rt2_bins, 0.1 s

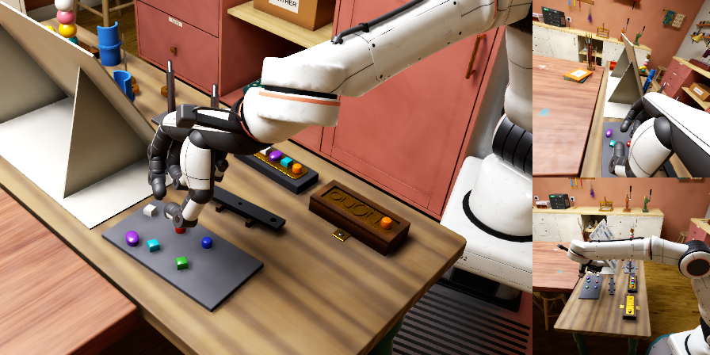R 592 -447 891, 29 -22 -93, -61 -80 0, 11, tips 25 44 155, 25 90 157, 9 62 105, -14 57 94, -31 55 84. Camera 1126 -75 1448, -73 -31 -61, -43 90 6

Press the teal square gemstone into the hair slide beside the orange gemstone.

0 129 124 114 129 129 121 236 128 128 128 128 128 128 128 128 128 128 128 128 128 128 128
